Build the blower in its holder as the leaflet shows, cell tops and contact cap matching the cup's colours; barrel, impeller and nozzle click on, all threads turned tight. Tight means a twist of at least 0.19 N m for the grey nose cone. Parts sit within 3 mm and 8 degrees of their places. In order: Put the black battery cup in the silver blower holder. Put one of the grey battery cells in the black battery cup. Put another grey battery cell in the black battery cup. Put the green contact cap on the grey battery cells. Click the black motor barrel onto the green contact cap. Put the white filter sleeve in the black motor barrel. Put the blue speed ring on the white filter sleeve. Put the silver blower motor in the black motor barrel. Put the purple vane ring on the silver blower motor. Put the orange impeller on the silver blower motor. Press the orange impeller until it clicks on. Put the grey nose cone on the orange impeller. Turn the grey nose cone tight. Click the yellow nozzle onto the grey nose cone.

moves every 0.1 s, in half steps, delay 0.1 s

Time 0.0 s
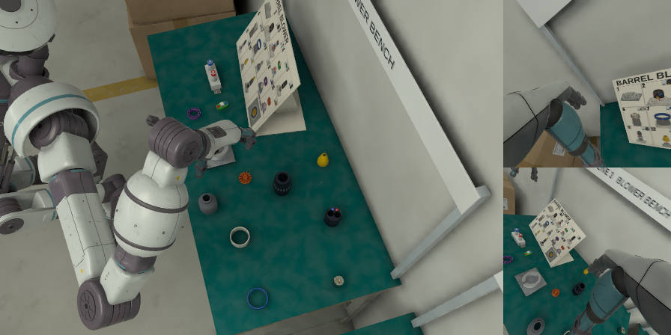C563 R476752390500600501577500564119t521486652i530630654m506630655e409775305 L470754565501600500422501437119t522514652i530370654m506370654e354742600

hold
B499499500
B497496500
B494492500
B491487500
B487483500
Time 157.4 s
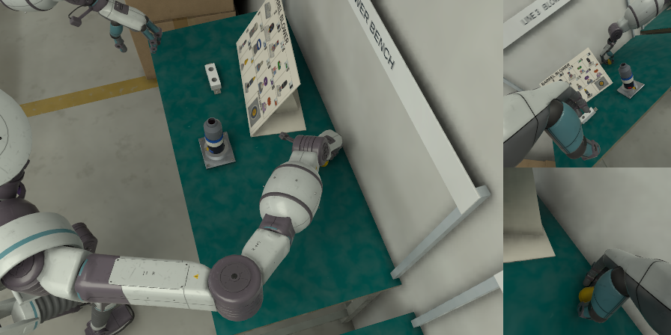C563 R550828431500600501570500571035t521528653i530584655m506582655e486755307 L408765493500600500400500497069t522487654i530397655m506397655e274739518

Rt500505500i500493499m500494499
Rt499500500i500492499m500499499
Rt500499500i500493499m500500499
Rt500505499i500498499m500497499
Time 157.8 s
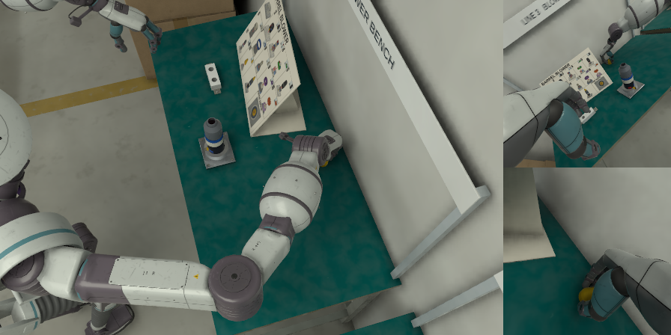C563 R550828431500600501570500571029t522529654i530578655m506579655e486755307 L408765493500600500400500497069t522487654i530397655m506397655e274739518

Rt501513497i500495498m500495498
Rt501520496i500491497m500493498
Rt502522495i500489496m500492497
Rt501520495
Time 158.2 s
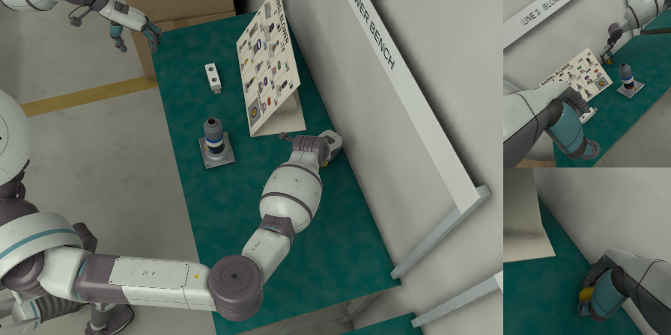C563 R550828431500600500570500571026t522531653i530577654m506579655e486755307 L408765493500600500400500497069t522487654i530397655m506397655e274739518

R502500499
R500494500
R494474499t501516497i499491498
R485450495500498500500t500513497i499493498m501493498
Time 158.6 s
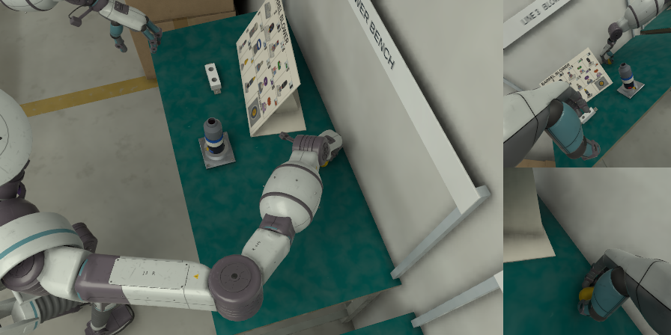C563 R550827430499600500570500571026t522531653i530576654m505579655e486754307 L408765493500600500400500497069t522487654i530397655m506397655e274739518

R464428488500496500500
R443418482500494500500e490470454
R427418483500492500500t500515497i500492498e489476450
R421424484500490500500t501517496i500491497
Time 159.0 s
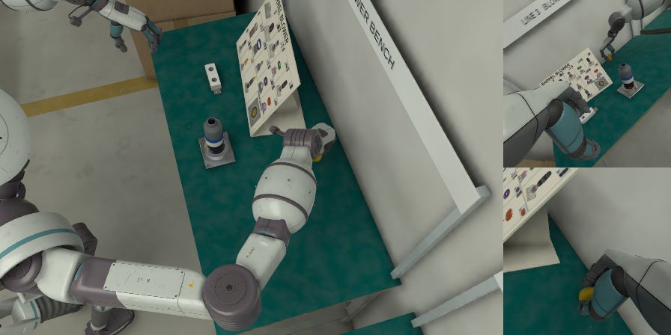C563 R541812428500600500568500574027t522531653i530576654m506579655e485749301 L408765493500600500400500497069t522487654i530397655m506397655e274739518

R414430489499490503500t501519496i500490497m500492497
R409432492499490503500
R407434496498490501500t501520495i499490497
R406436501498488501500t501519495m501491497e491476482
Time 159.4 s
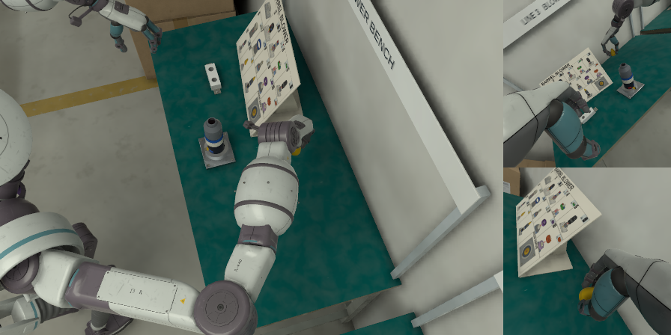C563 R522798425501600501562499578026t522531653i530576654m505579655e482743291 L408765493500600500400500497069t522487654i530397655m506397655e274739518

R403440505499488503500e492480488
R404444509499488503500e494478494
R403446515499488503500e496476505
R401446521499488503500e497470514
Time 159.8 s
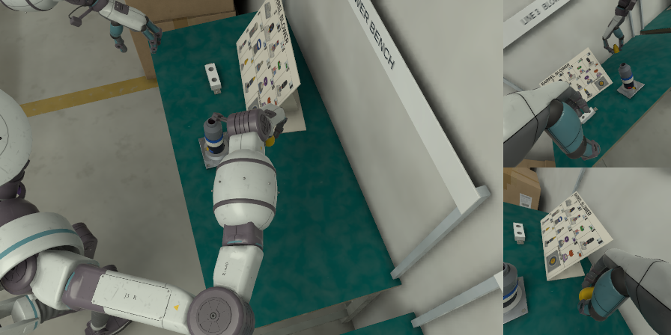C563 R502785426501600501555499583026t522531653i530577654m506579655e480738288 L408765493500600500400500497069t522487654i530397655m506397655e274739518

R399452524499490503500e499472524
R399454532498490501500
R399466539498490501500
R402472544501492502500e501466549
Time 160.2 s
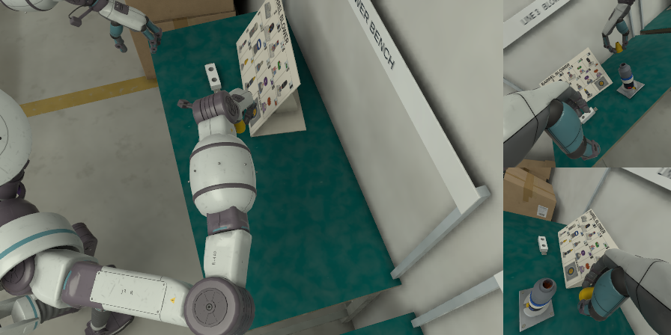C563 R480775431501600500549500587026t522531653i530577654m506579655e479732292 L408765493500600500400500497069t522487654i530397655m506397655e274739518

R416490542501494502500e504480547
R435508535499494503500e504486543
R460528523e505500530
R481534512500498500500t500516496i500491497m501492496e505508516
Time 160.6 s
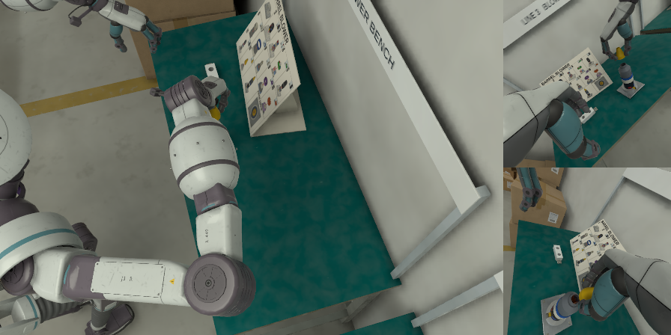C563 R463774439500600500545500589026t522531653i530577654m506579655e480726302 L408765493500600500400500497069t522487654i530397655m506397655e274739518

R495526503t500513497i500493498m501493497e505512504
R498510501
hold
hold
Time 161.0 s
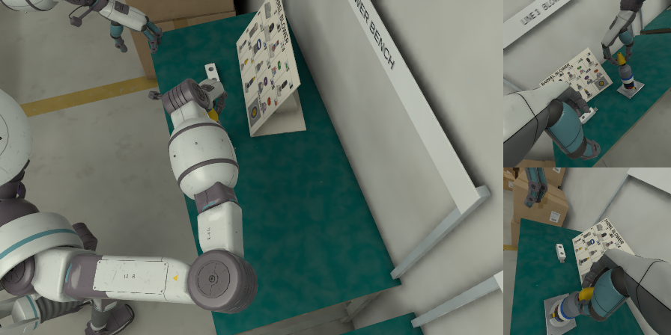C563 R462779440500600500544500590026t522531653i530576654m506579655e481728304 L408765493500600500400500497069t522487654i530397655m506397655e274739518

R500502500
hold
hold
hold
R496506500498500497500
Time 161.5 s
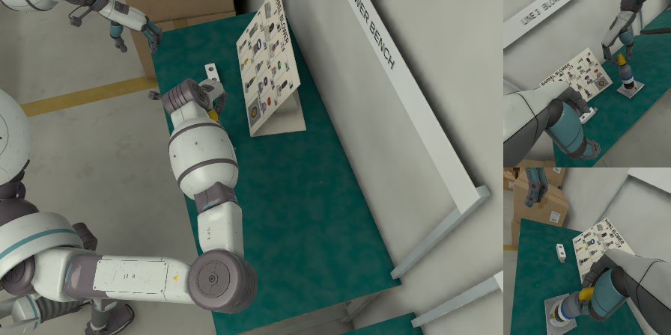C563 R462779440500600500544500590026t522531653i530576654m506579655e481728304 L408765493500600500400500497069t522487654i530397655m506397655e274739518

R491512501497500492500
R491512501497500492500
R496510500
R500510500
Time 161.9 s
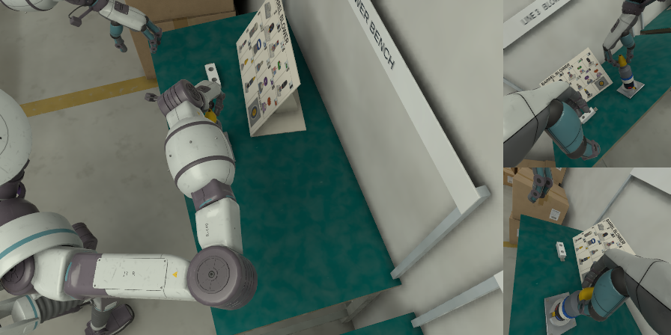C563 R461781440504600498544500590026t522531653i530576654m506579655e481727306 L408765493500600500400500497069t522487654i530397655m506397655e274739518

R502510499
hold
hold
R498502501
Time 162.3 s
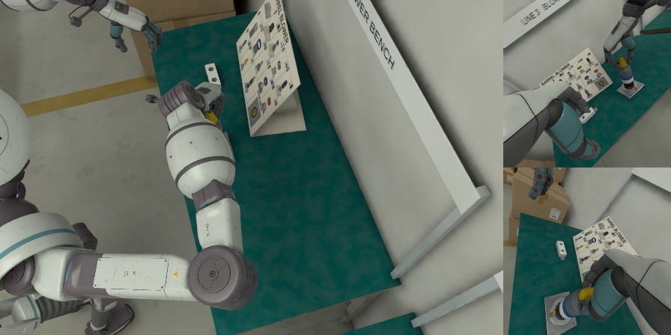C563 R461783440504600498544500590026t522531653i530576654m506579655e481727306 L408765493500600500400500497069t522487654i530397655m506397655e274739518

hold
hold
R500500500
R500502500t501518496i499491497m500491497
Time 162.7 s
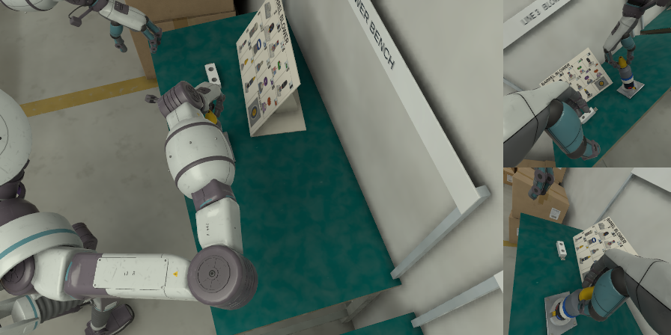C563 R461783440504600498544500590026t522531653i530576654m506579655e481727306 L408765493500600500400500497069t522487654i530397655m506397655e274739518

R500508500t502520495i499489497
R500514500t502521495
R500520500t502524494i500487496m501489496
R500522500t502527492i500486495
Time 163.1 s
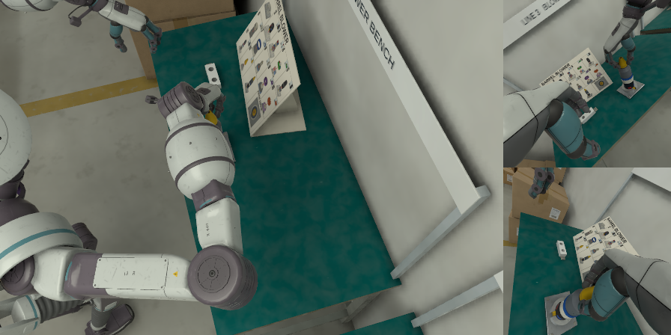C563 R461784440504600498544500590025t522531653i530576654m506579655e481727306 L408765493500600500400500497069t522487654i530397655m506397655e274739518

Rt503529491i499484494m501488495
R500516500t503529491
Rm500487495
R500508500i500486495
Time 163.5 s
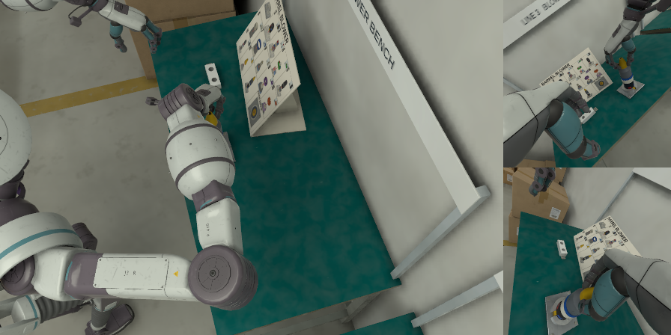C563 R461785440504600498544500590024t522532653i529574654m506579654e481728306 L408765493500600500400500497069t522487654i530397655m506397655e274739518

R500498500
R502486499
R502484499
R500484500
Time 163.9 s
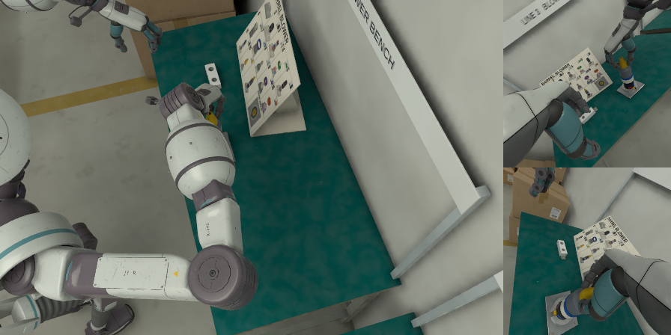C563 R461784440504600498544500590024t522532653i530574654m505579655e481727306 L408765493500600500400500497069t522487654i530397655m506397655e274739518

hold
hold
hold
R500500500
R500504500e502508503
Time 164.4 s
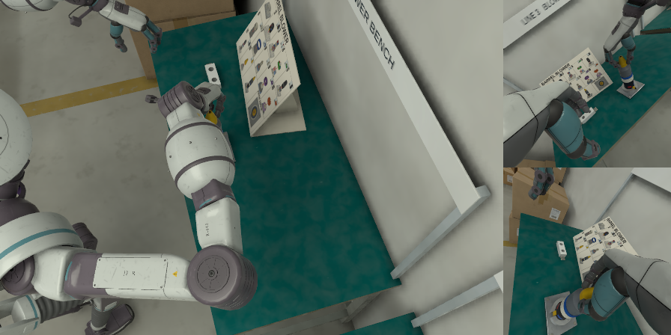C563 R461783440504600498544500590024t522532653i530574654m505579655e481727306 L408765493500600500400500497069t522487654i530397655m506397655e274739518

R500508500
R500508500
hold
hold
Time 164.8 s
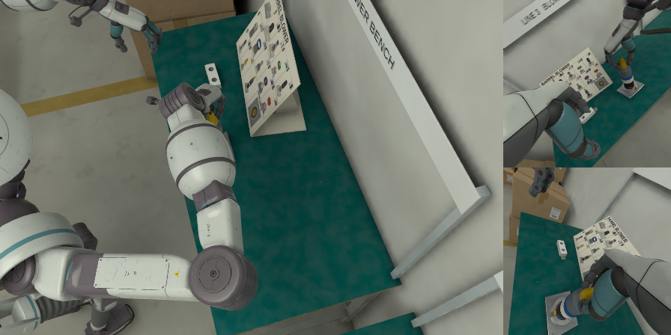C563 R461785440504600498544500590024t522532653i530574654m505579655e481728306 L408765493500600500400500497069t522487654i530397655m506397655e274739518

R497494499
hold
R500496500
hold
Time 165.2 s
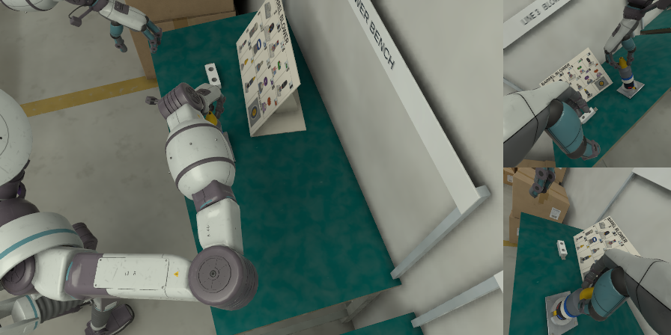C563 R461784440504600498544500590024t522532653i530574654m505579655e481728306 L408765493500600500400500497069t522487654i530397655m506397655e274739518

R500500500t500515497i499493498m501493498
Rt501500500i500499500m500499500
Rt500499500i500501500m500501500
hold
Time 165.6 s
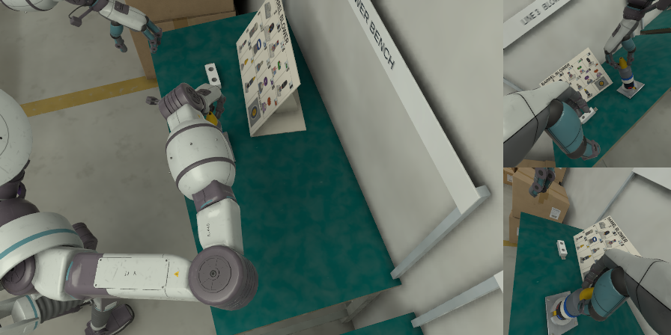C563 R461784440504600498544500590027t522530653i530575654m505579655e481728306 L408765493500600500400500497069t522487654i530397655m506397655e274739518

Rt500500499i500501499m500501499
Ri500501500m500501500
Rt500496500i500505500m500505500
Rt499493500i500512500m500511499
R500488500t499491500i500515500m501512499
R500468500t500490501i500515501m501511500
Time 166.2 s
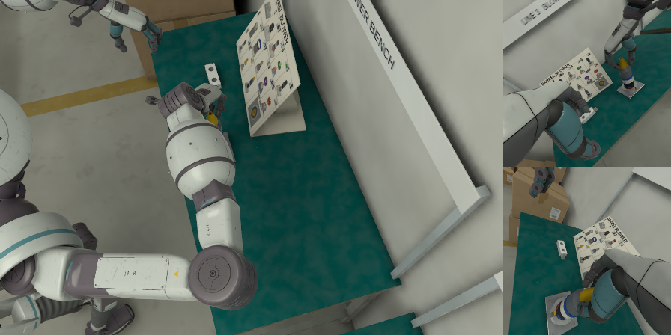C563 R461784440504600498544500590036t522527653i530581654m505586655e481728306 L408765493500600500400500497069t522487654i530397655m506397655e274739518

R500450500t500490500i499513500m501510500
R500442500t500489500i499511500m500510500e494482502
R502438496t500491500i500510500m500509500
R507440488t500495500m500506500
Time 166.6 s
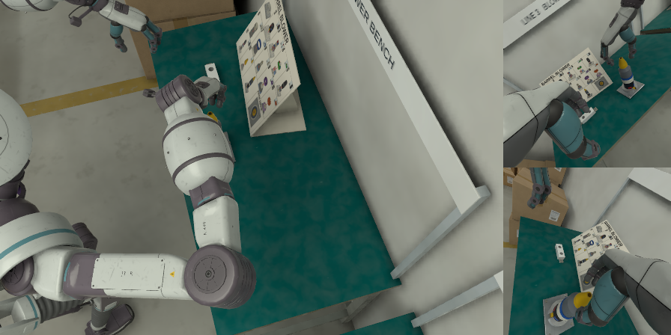C563 R461775440504600498544500590065t521515653i530599654m506600654e480724306 L408765493500600500400500497069t522487654i530397655m506397655e274739518

R518446469t500499500
R531456442i500501500e492508439
R544470417e489522417
R553486404e486532404
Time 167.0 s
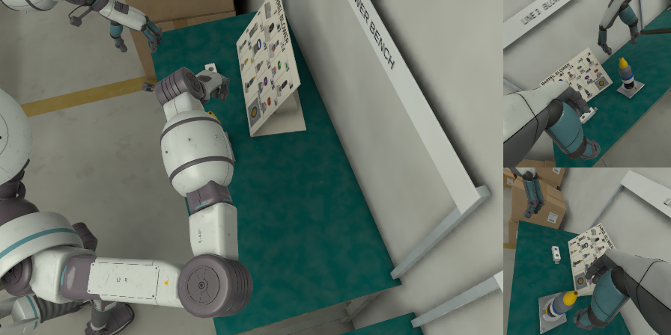C563 R464763434504600498544500590075t521510653i530606655m506605654e478722298 L408765493500600500400500497069t522487654i530397655m506397655e274739518

R554500403498500501500e483538404
R551508405e479540409
R544510420e480538425
R532508439
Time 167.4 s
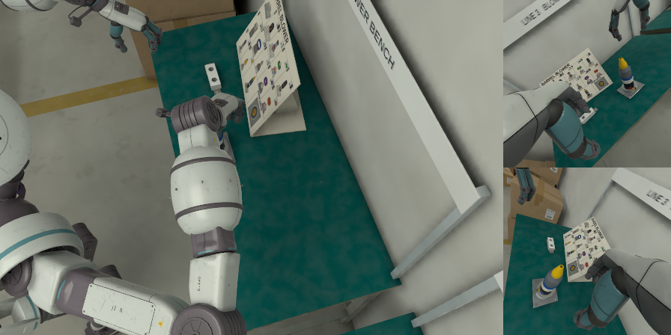C563 R476762413504600498544500590075t521510653i530606655m506605654e474730278 L408765493500600500400500497069t522487654i530397655m506397655e274739518

R519506464
hold
R502500499
hold
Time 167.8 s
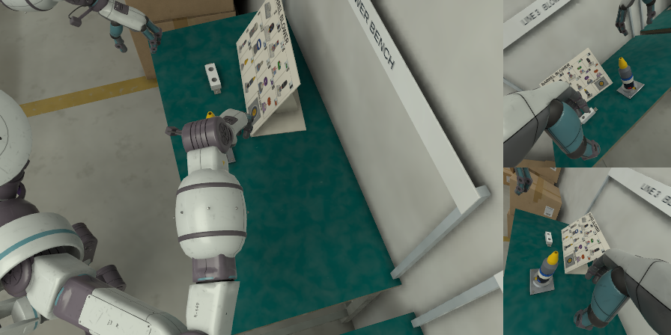C563 R480763404504600498544500590075t521510653i530606655m506605654e472734269 L408765493500600500400500497069t522487654i530397655m506397655e274739518

R500500500
hold
hold
hold
